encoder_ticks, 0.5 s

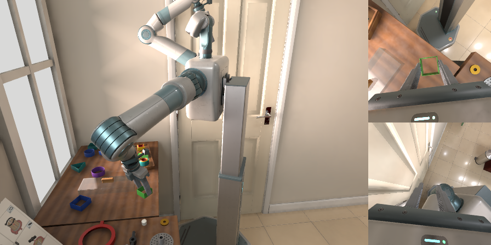R joints 114 -14 13 126 15 97 -16, 106 -312 736, -32 -27 -91, -63 77 0, 41. L joints 65 81 -117 133 -117 46 -54, 261 349 71, -10 -28 -95, -94 33 0, 53. Torso joints 917. Base. Camera -245 1166 807, 31 -87 -38, -94 -33 -2
3346,1894,2191,3478,2215,3155,1869,41,2782,2971,719,3556,717,2572,1435,53,917,0,0,2048

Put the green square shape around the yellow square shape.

3348,1894,2191,3478,2215,3155,1868,41,2838,2759,777,3560,760,2689,1534,50,917,0,0,2048
